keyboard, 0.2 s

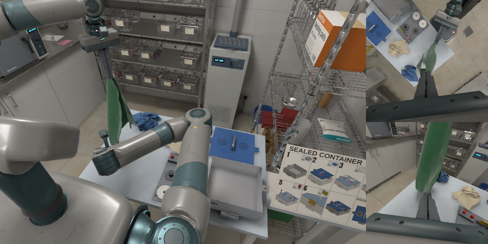R -270 693 597, -15 61 78, 98 0 19, 2. L -293 430 747, 0 100 0, -74 0 -67, 2. Base. Camera 912, 1 68 74, 100 -2 0

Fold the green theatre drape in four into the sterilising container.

R> d4 r9 s16 k5 e2 l1 L> d12 f5 w4 e4
